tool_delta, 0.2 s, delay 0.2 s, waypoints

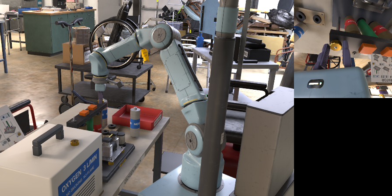R -193 494 1383, 0 100 -1, 8 -1 -100, 35. Base. Camera 735, 1 32 95, 100 -4 0

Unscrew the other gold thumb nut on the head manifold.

R487493500501501603500 B500501500
